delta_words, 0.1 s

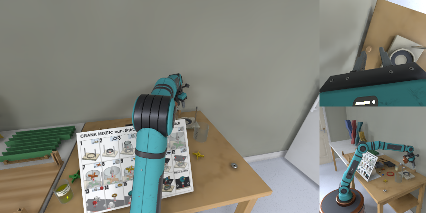R 157 497 959, 26 93 24, 67 0 -74, 38. Base. Camera 1393, 0 47 88, 100 1 0

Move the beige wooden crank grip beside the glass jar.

R left 5 down 18 away 20 tipaway 3 ccw 13 tipright 3 B500500500
